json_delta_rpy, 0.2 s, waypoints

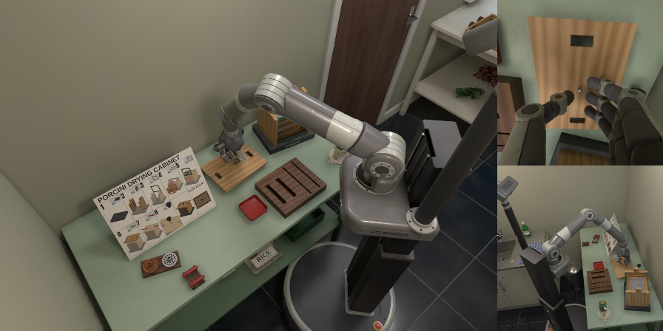R 595 -296 83, 0 -2 -100, 76 -65 1, 20, tips 0 -23 176, 30 20 178, 0 20 178, -30 20 178. Base. Camera 372 781 1357, 9 -63 -77, -99 -12 -1

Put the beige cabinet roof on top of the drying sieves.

{"arm": {"position": {"x": 0.1, "y": 0.0, "z": 0.2}, "grip": 0.48, "thumb": {"thumb_x": 0.0, "thumb_y": -40.0, "thumb_z": 5.0}, "index": {"index_x": 0.0, "index_y": 40.0, "index_z": 4.0}, "middle": {"middle_x": 0.0, "middle_y": 40.0, "middle_z": 4.0}, "ring": {"ring_x": 0.0, "ring_y": 39.0, "ring_z": 4.0}}, "base": {"forward": 0.1, "left": 0.0, "turn_left": 0.0}}
